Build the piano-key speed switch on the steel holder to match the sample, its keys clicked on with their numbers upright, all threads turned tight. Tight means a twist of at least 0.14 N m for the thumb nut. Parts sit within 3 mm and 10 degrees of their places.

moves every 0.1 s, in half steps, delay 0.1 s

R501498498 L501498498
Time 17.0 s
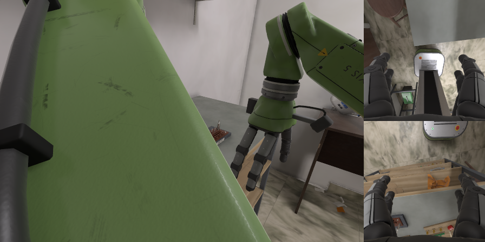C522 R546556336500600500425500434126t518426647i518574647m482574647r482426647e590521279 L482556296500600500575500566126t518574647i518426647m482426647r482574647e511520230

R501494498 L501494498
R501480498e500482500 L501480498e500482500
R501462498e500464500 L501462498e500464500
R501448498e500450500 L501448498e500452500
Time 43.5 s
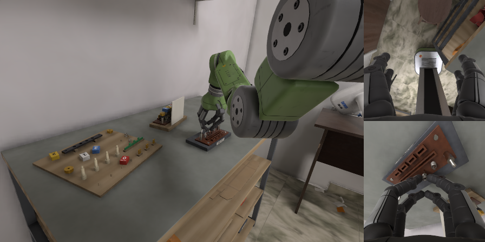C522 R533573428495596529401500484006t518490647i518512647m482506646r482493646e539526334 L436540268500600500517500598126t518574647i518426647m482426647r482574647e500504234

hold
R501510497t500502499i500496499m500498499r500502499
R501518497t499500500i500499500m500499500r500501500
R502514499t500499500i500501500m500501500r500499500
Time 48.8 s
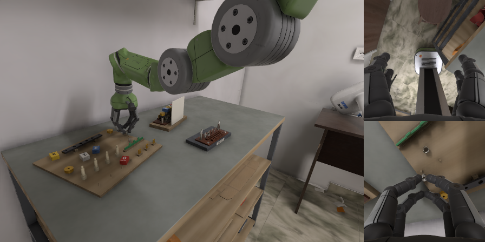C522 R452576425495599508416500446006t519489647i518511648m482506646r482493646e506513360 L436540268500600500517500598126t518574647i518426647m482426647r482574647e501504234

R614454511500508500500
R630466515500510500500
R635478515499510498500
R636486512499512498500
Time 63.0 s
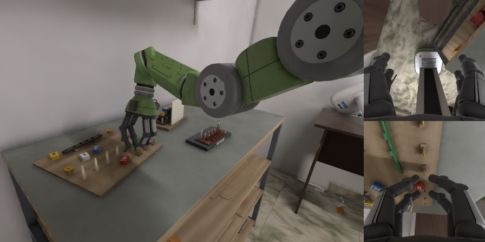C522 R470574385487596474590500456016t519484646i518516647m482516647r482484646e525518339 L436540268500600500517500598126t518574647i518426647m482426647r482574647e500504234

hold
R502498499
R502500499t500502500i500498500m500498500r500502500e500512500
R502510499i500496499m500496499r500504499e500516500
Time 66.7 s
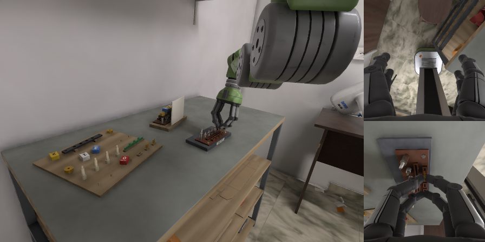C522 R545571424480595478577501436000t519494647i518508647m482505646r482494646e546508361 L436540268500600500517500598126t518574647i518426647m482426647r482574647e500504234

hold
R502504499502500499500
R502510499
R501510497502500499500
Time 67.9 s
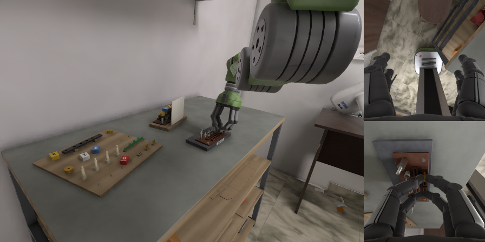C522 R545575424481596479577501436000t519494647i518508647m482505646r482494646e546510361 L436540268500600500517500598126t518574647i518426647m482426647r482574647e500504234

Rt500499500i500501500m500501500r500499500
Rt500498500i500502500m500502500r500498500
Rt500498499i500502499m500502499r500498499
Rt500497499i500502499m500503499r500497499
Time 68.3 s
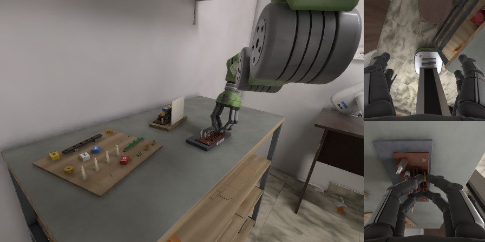C522 R545575424481596479577501436002t519492647i518510648m482507646r482492646e546510361 L436540268500600500517500598126t518574647i518426647m482426647r482574647e500504234

Rt500497500i500503500m500503500r500498500
Rt500497500i500502500m500503501
R497488495i500501500m500503501r500499501
R489466493500498500500r500499501
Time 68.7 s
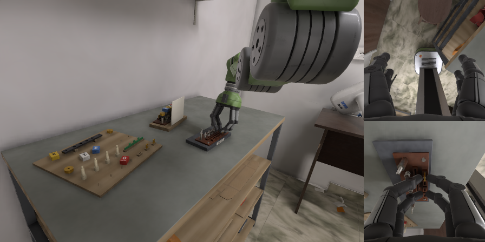C522 R545574424481596479577501436008t519488647i518512647m482510646r482489646e546510361 L436540268500600500517500598126t518574647i518426647m482426647r482574647e500504234

R461452486500496500500
R420452476500494500500r500499500
R388462465498490501500
R374472461498490501500
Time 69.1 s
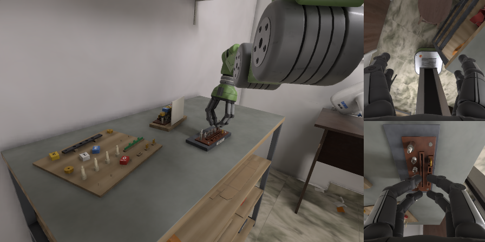C522 R531565420482596478580501440009t519488646i518512647m482512647r482488646e540508356 L436540268500600500517500598126t518574647i518426647m482426647r482574647e500504234

R371484461498490501500
R371492461498490501500
R371496461498490501500
R371500461498490501500
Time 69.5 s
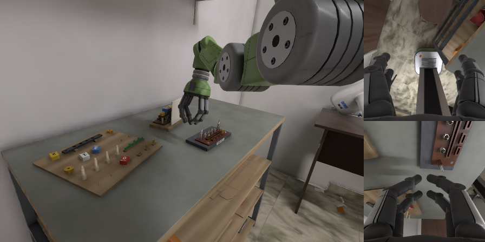C522 R507563413484596477583500445009t519488646i518512647m482512647r482488646e532510352 L436540268500600500517500598126t518574647i518426647m482426647r482574647e500504234

R370506462499490503500
R369510460499490503500
R374518461499490503500
R381528465499490503500
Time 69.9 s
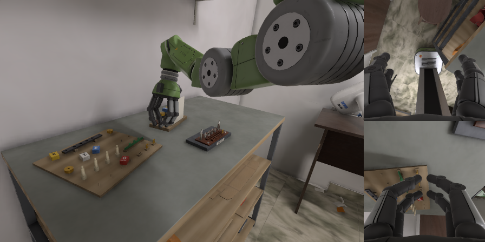C522 R480565405486596475587500451009t519488646i518512647m482512647r482488646e522512353 L436540268500600500517500598126t518574647i518426647m482426647r482574647e500504234

R404534472499492503500
R438536479
R469530488501498502500
R490514495
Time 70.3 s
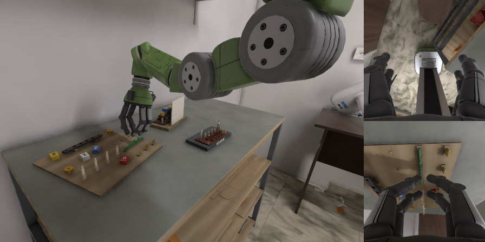C522 R463573400488596473590499456009t519488646i518512647m482512647r482488646e515515354 L436541268500600500517500598126t518574647i518426647m482426647r482574647e500504234

hold
hold
hold
R502510499t500499500i500501500m500502500r500499500
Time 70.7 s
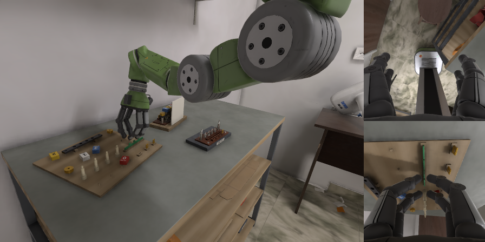C522 R462574400487596474590500456009t519488646i518512647m482512647r482488646e515515354 L436540268500600500517500598126t518574647i518426647m482426647r482574647e500504234

R502520499
R503522498t500499500
R503516498r500499500
R503510498
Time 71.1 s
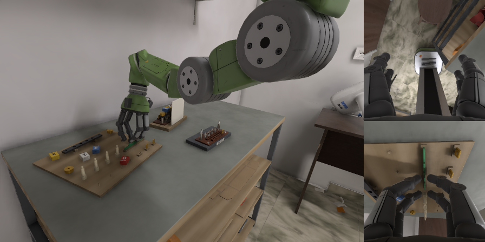C522 R462578400487596473590500456010t519487647i518513647m482514647r482487646e515517354 L436540268500600500517500598126t518574647i518426647m482426647r482574647e500504234

R501504497
hold
hold
R502498499
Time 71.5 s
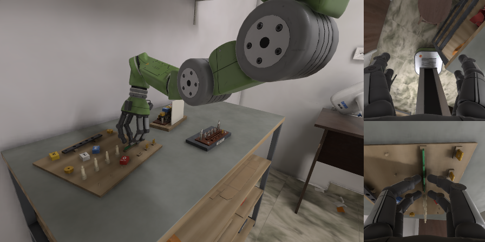C522 R462579400487596474590500456011t519487646i518513647m482514647r482487646e515517354 L436540268500600500517500598126t518574647i518426647m482426647r482574647e500504234

hold
Rt500503500i500497500m500497500r500502500
Rt500505500i500494500m500495500r500504500
Rm500495500r500504500
Rt500505500i500494500m500495500r500505500
R501494497t500505500i500495500m500495500r500505500
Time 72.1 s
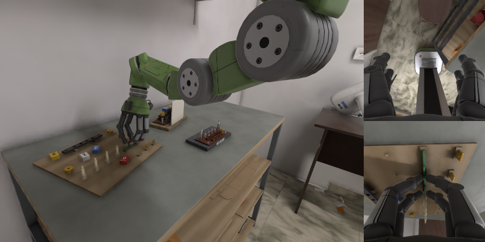C522 R462579400487596474590500456001t519491647i518509647m482509647r482491646e515517354 L436540268500600500517500598126t518574647i518426647m482426647r482574647e500504234

R503470498t499500500i500499499m500495500r500505500
R509442499500502500500t500503498i500493497m500496498r500503498
R536414506500504500500t500510495i500484492m500488493r500512494
R569406514500506500500t500516492i500476488m500479488r500520489
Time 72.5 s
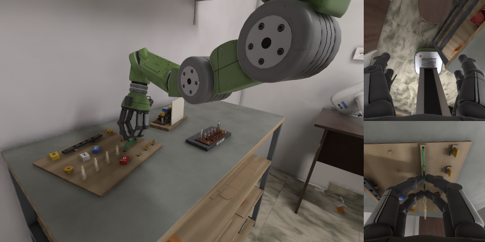C522 R465569401487596474589500455000t518492647i518507647m482506646r482493646e517514353 L436540268500600500517500598126t518574647i518426647m482426647r482574647e500504234

R602418525500508500500t500518491i500475486m500477487r500522488
R622440532497510499500i500475486r500522488
R633462534497512499500
R636476535497512499500m500479488
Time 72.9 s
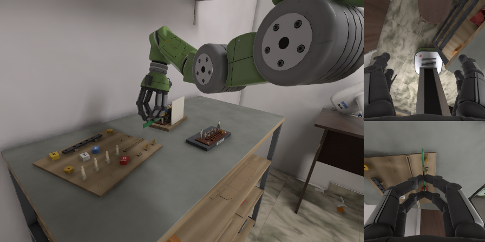C522 R488555407484596475585501448000t518493646i518506647m482505645r482494646e527507352 L436540268500600500517500598126t518574647i518426647m482426647r482574647e500504234

R637490534499512498500
R637500534499512498500
R639512533498512497500
R636524535501512497500
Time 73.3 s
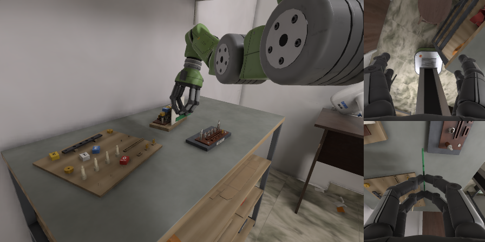C522 R515555415482595476580501441000t518493646i518506647m482505645r482494646e536504353 L436540268500600500517500598126t518574647i518426647m482426647r482574647e500504234

R621546530501510497500e537496522 Le500502500
R602566525501508497500
R562568514
R525560503502502499500
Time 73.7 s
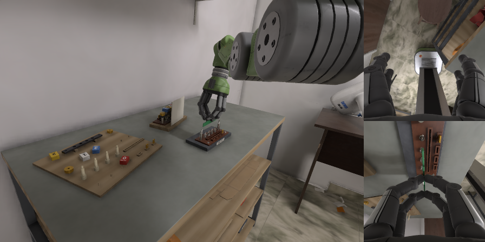C522 R535567420481595476577500436000t518493646i518506647m482505645r482494646e542506358 L436540268500600500517500598126t518574647i518426647m482426647r482574647e500504234

R503534498
R501512497
hold
hold
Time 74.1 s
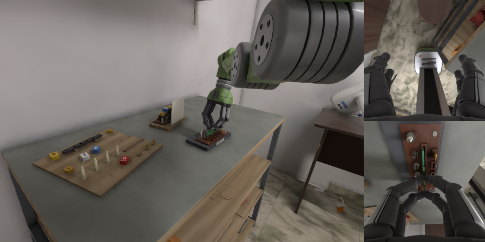C522 R536572420481596477577500436000t518493646i518506647m482505645r482494646e542508358 L436540268500600500517500598126t518574647i518426647m482426647r482574647e500504234

hold
hold
R502504499498502501500
R503508498
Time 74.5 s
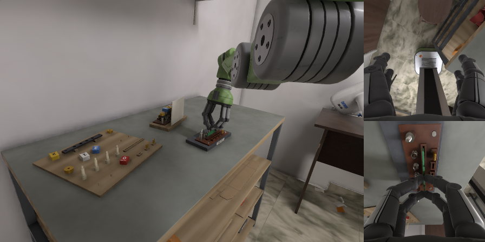C522 R536572420481596477577500436000t518493646i518506647m482505645r482494646e542508358 L436540268500600500517500598126t518574647i518426647m482426647r482574647e500504234

R502508496499502503500
R502506496
R501506497
R502506499
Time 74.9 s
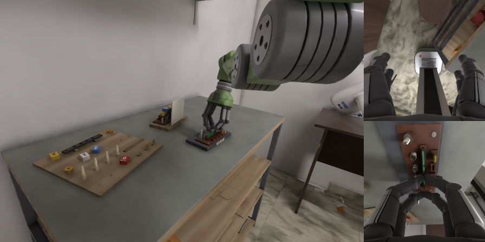C522 R536574420480595477576500435000t518493646i518506647m482505645r482494646e543509358 L436540268500600500517500598126t518574647i518426647m482426647r482574647e500504234

hold
R501500497
hold
hold
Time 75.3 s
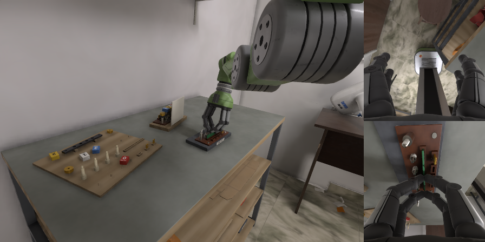C522 R536575420480595477576500435000t518493646i518506647m482505645r482494646e543509358 L436540268500600500517500598126t518574647i518426647m482426647r482574647e500504234

hold
hold
hold
R501500495
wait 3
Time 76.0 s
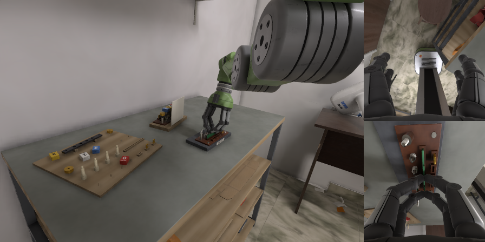C522 R536575420480595477576500435000t518493646i518506647m482505645r482494646e543510358 L436540268500600500517500598126t518574647i518426647m482426647r482574647e500504234

R501496497
R501492497
R500492496503500493500
R500494496506500487500
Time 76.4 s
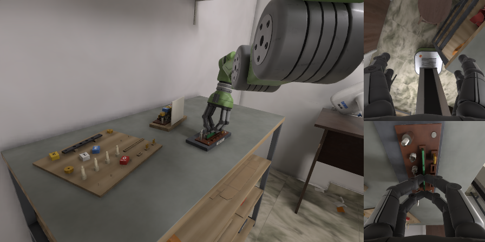C522 R536574420481596477576500435000t518493646i518506647m482505645r482494646e542509357 L436540268500600500517500598126t518574647i518426647m482426647r482574647e500504234

Rt500517491i499476487
R501500497
R502504499
R502506499
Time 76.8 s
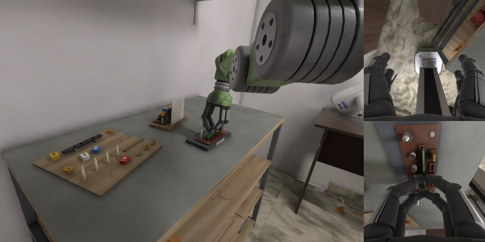C522 R536574420485597479576498435000t518493646i518506647m482505645r482494646e542510356 L436540268500600500517500598126t518574647i518426647m482426647r482574647e500504234

hold
R502504496
hold
Ri499476487
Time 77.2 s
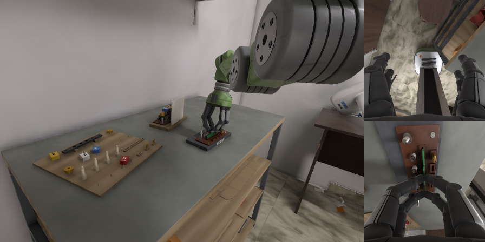C522 R536574420485597480576498435000t518494646i518506647m482505645r482494646e542510356 L436540268500600500517500598126t518574647i518426647m482426647r482574647e500504234

Ri499476487
R502498496i499476487
R502494496i499476487
R503494498499498503500i499476487
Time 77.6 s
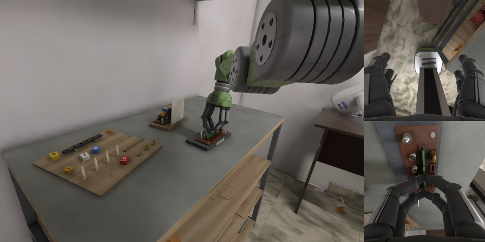C522 R536574420485597479576498435000t518493646i518506647m482505645r482494646e542510356 L436540268500600500517500598126t518574647i518426647m482426647r482574647e500504234

R504496500499496505500i499476487
Ri499476487
R501500497499500503500i499476487
R501504497i499476487
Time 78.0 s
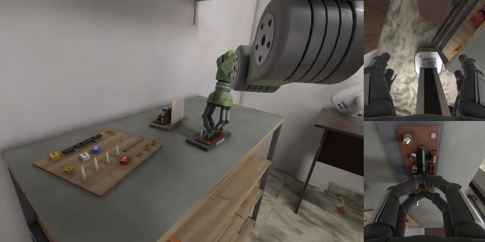C522 R536574420483596478577499436000t518494646i518507647m482505645r482494646e542510357 L436540268500600500517500598126t518574647i518426647m482426647r482574647e500504234

R502506499i499476487
R502504499i498476487
Ri498476487
Ri498476487
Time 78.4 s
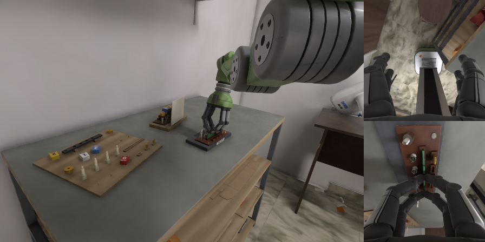C522 R536575420483596478577499436000t518494646i518507647m482505645r482494646e542510357 L436540268500600500517500598126t518574647i518426647m482426647r482574647e500504234

Ri498476487
Ri498476487
R502496496i498476487
R501492497502500499500i498476487
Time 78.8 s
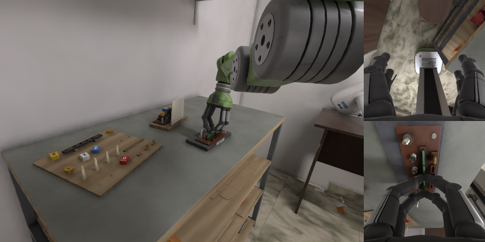C522 R536575420483596478577499436000t518493646i518507647m482505645r482494646e542510357 L436540268500600500517500598126t518574647i518426647m482426647r482574647e500504234

R501492497504500495500i498476487
R500494496505500492500i498476487
R500498496504500495500i498476487
R501500497i498476487
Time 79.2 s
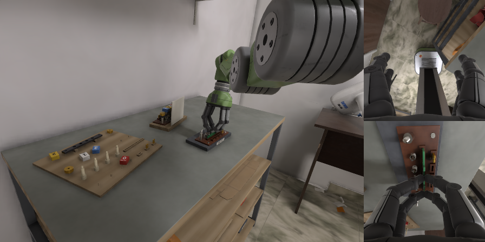C522 R536574420486597481577498436000t518494646i518507647m482505645r482494646e541510355 L436540268500600500517500598126t518574647i518426647m482426647r482574647e500504234

R501504497i498476487
R502506499i498476487
Ri498476487
Ri498476487
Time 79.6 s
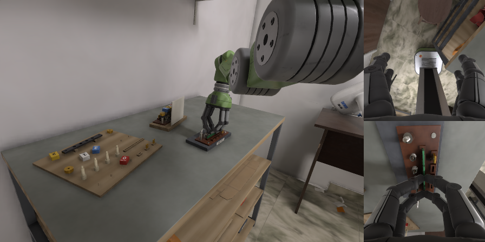C522 R536575420486597481577498436000t518494646i518507647m482505645r482494646e541511355 L436540268500600500517500598126t518574647i518426647m482426647r482574647e500504234

Ri498476487
Ri498476487
Rt500513493i498481490m500484491r500516491
Rt500505498i499493497m500494497r500506497
Rt500499500i500501500m500501500r500499500
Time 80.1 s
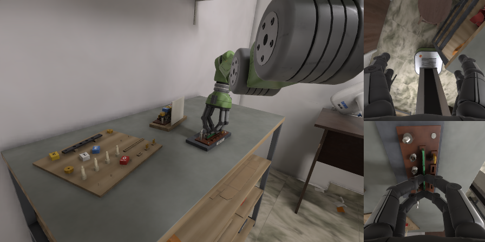C522 R536575420486597481577498436000t518493646i518507647m482505646r482494646e541511355 L436540268500600500517500598126t518574647i518426647m482426647r482574647e500504234

Rt500499500i500501500m500501500r500499500
Rt500498500i500501500m500501500r500498500
Rt500498500i500502500m500502500r500498500
Rt500497500i500503500m500503500
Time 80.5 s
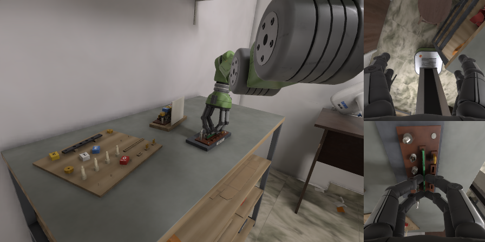C522 R536575420486597481577498436002t518491647i518509647m482507646r482492646e541511355 L436540268500600500517500598126t518574647i518426647m482426647r482574647e500504234

hold
Ri500502499m500503500r500498500
hold
R501496497r500498501
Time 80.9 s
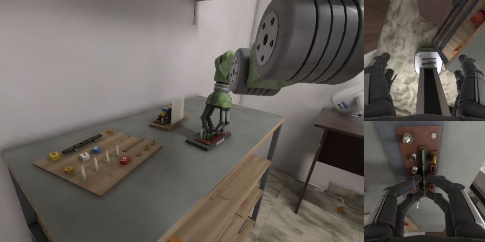C522 R536575420486597481577498436008t518488647i518512647m482511646r482489646e541511355 L436540268500600500517500598126t518574647i518426647m482426647r482574647e500504234

R498474497m500502501
R490450495502498499500
R452438487503494498500
R412442474503490498500
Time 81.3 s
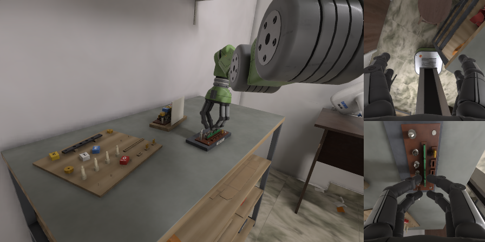C522 R532567419487598482578499437008t518488647i518512646m482512647r482488647e540508353 L436540268500600500517500598126t518574647i518426647m482426647r482574647e500504234

R384458462505488497500
R373474455505486497500
R371490449505486497500
R374500445506486499500
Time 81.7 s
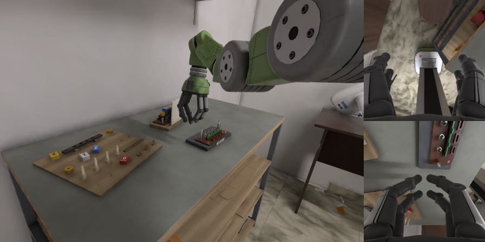C522 R507561411492599486583499444008t518488647i518512646m482512647r482488647e532508346 L436541268500600500517500598126t518574647i518426647m482426647r482574647e500504234

R377510439506486499500
R382518436506488499500
R393532434506488499500
R408544441505488501500
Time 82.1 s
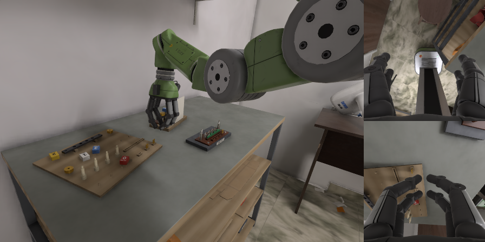C522 R480566397496599490589499453008t518488647i518512646m482512647r482488647e526513340 L436540268500600500517500598126t518574647i518426647m482426647r482574647e500504234

R440552459
R471548480501498502500
R494530494501500502500
R502510499
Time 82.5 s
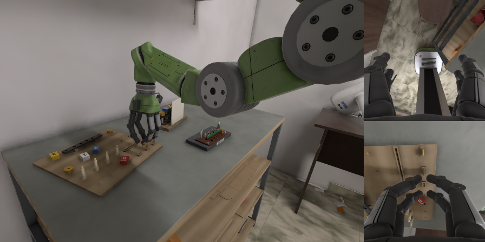C522 R474574393496600491590499455008t518488647i518512646m482512647r482488647e525517339 L436540268500600500517500598126t518574647i518426647m482426647r482574647e500504234

hold
hold
R501510497t500498500i500502500m500501500r500498500
R501520497
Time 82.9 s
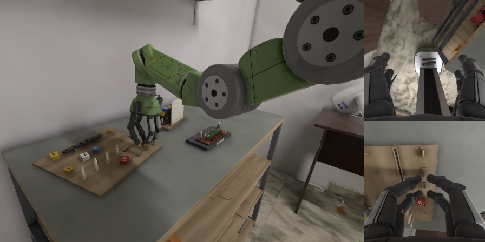C522 R474575393495600491590500455008t518488647i518512646m482512647r482488647e525518338 L436540268500600500517500598126t518574647i518426647m482426647r482574647e500504234

R501522497i500501500
R502518499m500501500
R502510499
R502504499
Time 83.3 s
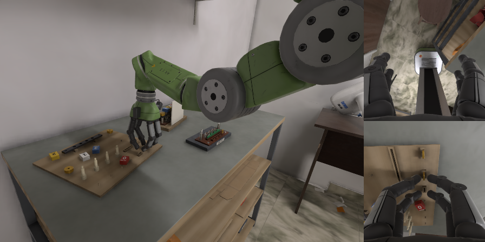C522 R474579393496599491590500456011t518486647i518513646m482513647r482487647e525519338 L436540268500600500517500598126t518574647i518426647m482426647r482574647e500504234

hold
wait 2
Rt500505500i500495500m500494500r500506500
hold
Rt500505500i500495500m500494500r500506500
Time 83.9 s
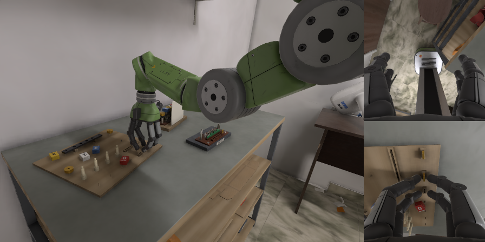C522 R474579393495600491590500455007t518489647i518512647m482511647r482489647e525519338 L436540268500600500517500598126t518574647i518426647m482426647r482574647e500504234

Rt500505500i500495500m500494500r500506500
R503484498t500505500i500495500
R503458498t500503499i500496498m500496498r500505498
R521434511500502500500t500505497i500491495m500491495r500509495
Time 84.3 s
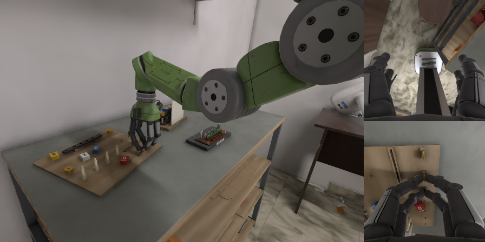C522 R474576393495600491589500455000t518493648i518509648m482507648r482493648e525518338 L436540268500600500517500598126t518574647i518426647m482426647r482574647e500504234

R555422533500506500500t500508494i500486492m500486492r500514492
R589432551500510500500t500509495m500487493r500513493
R611452559500514500500i500487494m500486493r500514493
R626472557499514498500t500510496
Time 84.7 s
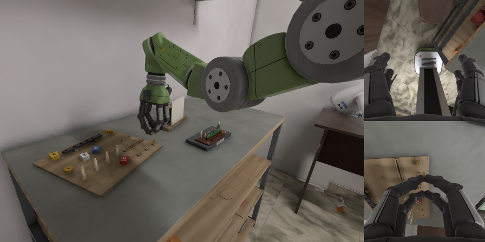C522 R487564401494600492587501451000t518493646i518507646m482506646r482495646e529513340 L436540268500600500517500598126t518574647i518426647m482426647r482574647e500504234

R631486552499514498500
R635496542499514498500
R637506534501514497500
R636516523502512499500
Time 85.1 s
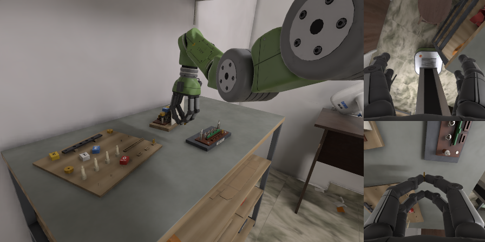C522 R513561411493599492582501442000t518493646i518507646m482506646r482495646e535511342 L436540268500600500517500598126t518574647i518426647m482426647r482574647e500504234

R629532513502512499500
R601542505501510497500
R559548502501506497500
R526540501
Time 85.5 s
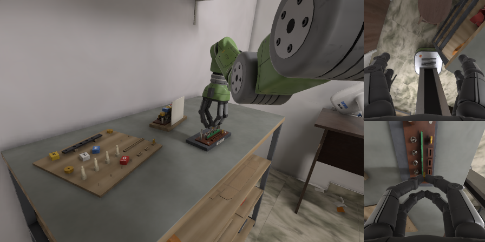C522 R536570414492599493577501436000t518493646i518507646m482506646r482495646e540514342 L436540268500600500517500598126t518574647i518426647m482426647r482574647e500504234

hold
R501504497
R501498497
hold
